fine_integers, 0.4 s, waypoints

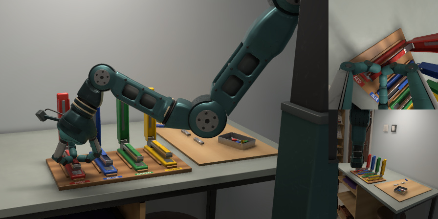R 340 439 48, 43 1 -90, 47 -86 22, 7, tips 0 -15 136, 4 2 135, -14 8 136. Base. Camera -759 659 473, 89 -38 -25, -39 -92 3
34050,43905,4753,28531,7902,6472,750,0,-1517,13584,406,234,13488,-1411,815,13646,0,0,0

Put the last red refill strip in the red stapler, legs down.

34046,43918,4949,28531,7900,6481,1017,0,-1673,13612,555,334,13488,-1559,914,13653,-1,-5,5
